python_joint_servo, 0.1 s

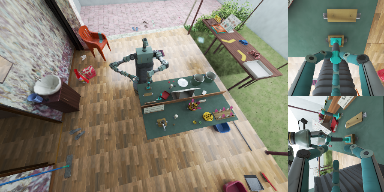R joints 34 76 -42 131 -85 35 -19, 422 -186 223, 40 81 -42, -48 -20 -85, 48, tips 0 -32 146, 28 16 146, -27 16 146. L joints 104 11 -103 92 -105 94 -10, 483 -9 196, 0 0 -100, 51 -86 0, 24, tips 0 19 145, 17 -10 146, -19 -11 145. Torso joints 372. Base. Camera 1392 -296 1570, -44 10 -89, 19 98 2
right.servo_j([0.596, 1.332, -0.735, 2.280, -1.485, 0.610, -0.335])
right.gripper.move(0.048)
right.move_thumb(0.000, -0.032, 0.146)
right.move_index(0.028, 0.016, 0.146)
right.move_middle(-0.027, 0.016, 0.146)
left.servo_j([1.823, 0.188, -1.806, 1.610, -1.828, 1.648, -0.167])
left.gripper.move(0.024)
left.move_thumb(0.000, 0.019, 0.145)
left.move_index(0.017, -0.010, 0.146)
left.move_middle(-0.019, -0.011, 0.145)
torso.move(0.372)
base.move(0.000, 0.000, 0.000)

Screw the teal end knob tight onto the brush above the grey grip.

right.servo_j([0.596, 1.332, -0.735, 2.280, -1.484, 0.611, -0.336])
right.move_middle(-0.028, 0.015, 0.146)
left.servo_j([1.844, 0.180, -1.841, 1.610, -1.788, 1.607, -0.714])
left.gripper.move(0.021)
left.move_thumb(-0.002, -0.012, 0.125)
left.move_index(-0.017, 0.012, 0.116)
left.move_middle(0.018, 0.011, 0.116)
